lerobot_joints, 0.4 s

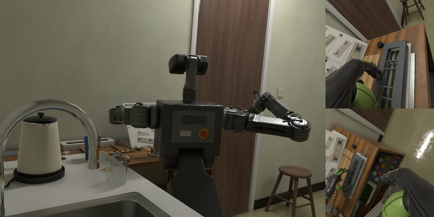R joints 97 126 -73 130 -46 79 -93, 238 -333 242, 14 95 -29, 50 -32 -81, 96, tips 15 -12 123, 21 106 124, 4 106 125, -13 107 122, -28 104 102. L joints 80 18 -87 110 49 -74 62, 437 -71 56, 1 -1 -100, -83 55 -1, 82, tips 15 2 124, 24 -95 125, 6 -95 125, -10 -40 66, -21 -39 60. Torso joints 350. Base. Camera -1381 457 534, 96 -23 -14, -22 -97 6
{"right_j1.pos": 97.3, "right_j2.pos": 125.7, "right_j3.pos": -73.3, "right_j4.pos": 129.6, "right_j5.pos": -46.4, "right_j6.pos": 79.1, "right_j7.pos": -93.5, "right_grip.pos": 100, "right_thumb_x.pos": 15.0, "right_thumb_y.pos": -12.1, "right_thumb_z.pos": 123.1, "right_index_x.pos": 21.1, "right_index_y.pos": 105.7, "right_index_z.pos": 124.2, "right_middle_x.pos": 4.0, "right_middle_y.pos": 106.4, "right_middle_z.pos": 125.3, "right_ring_x.pos": -12.5, "right_ring_y.pos": 106.7, "right_ring_z.pos": 121.6, "right_little_x.pos": -28.1, "right_little_y.pos": 104.4, "right_little_z.pos": 102.2, "left_j1.pos": 80.1, "left_j2.pos": 17.6, "left_j3.pos": -86.9, "left_j4.pos": 109.6, "left_j5.pos": 48.5, "left_j6.pos": -73.6, "left_j7.pos": 61.8, "left_grip.pos": 86, "left_thumb_x.pos": 14.9, "left_thumb_y.pos": 2.0, "left_thumb_z.pos": 124.4, "left_index_x.pos": 23.8, "left_index_y.pos": -95.5, "left_index_z.pos": 125.5, "left_middle_x.pos": 6.4, "left_middle_y.pos": -95.2, "left_middle_z.pos": 125.5, "left_ring_x.pos": -9.8, "left_ring_y.pos": -39.9, "left_ring_z.pos": 65.7, "left_little_x.pos": -20.9, "left_little_y.pos": -39.2, "left_little_z.pos": 59.6, "t1.pos": 350.3, "forward.pos": 0.0, "left.pos": 0.0, "turn_left.pos": 0.0}

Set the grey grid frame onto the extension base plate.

{"right_j1.pos": 97.3, "right_j2.pos": 125.7, "right_j3.pos": -73.3, "right_j4.pos": 129.6, "right_j5.pos": -46.5, "right_j6.pos": 79.0, "right_j7.pos": -93.4, "right_grip.pos": 100, "right_thumb_x.pos": 14.9, "right_thumb_y.pos": -12.0, "right_thumb_z.pos": 123.1, "right_index_x.pos": 21.1, "right_index_y.pos": 105.6, "right_index_z.pos": 124.2, "right_middle_x.pos": 3.9, "right_middle_y.pos": 106.3, "right_middle_z.pos": 125.3, "right_ring_x.pos": -12.6, "right_ring_y.pos": 106.7, "right_ring_z.pos": 121.6, "right_little_x.pos": -28.2, "right_little_y.pos": 104.3, "right_little_z.pos": 102.2, "left_j1.pos": 78.9, "left_j2.pos": 17.1, "left_j3.pos": -87.5, "left_j4.pos": 109.4, "left_j5.pos": 46.6, "left_j6.pos": -74.2, "left_j7.pos": 63.7, "left_grip.pos": 85, "left_thumb_x.pos": 14.9, "left_thumb_y.pos": 1.9, "left_thumb_z.pos": 124.4, "left_index_x.pos": 23.7, "left_index_y.pos": -95.7, "left_index_z.pos": 125.1, "left_middle_x.pos": 6.1, "left_middle_y.pos": -95.6, "left_middle_z.pos": 125.4, "left_ring_x.pos": -9.9, "left_ring_y.pos": -39.9, "left_ring_z.pos": 65.6, "left_little_x.pos": -21.1, "left_little_y.pos": -39.3, "left_little_z.pos": 59.3, "t1.pos": 350.3, "forward.pos": 0.1, "left.pos": 0.0, "turn_left.pos": 0.0}
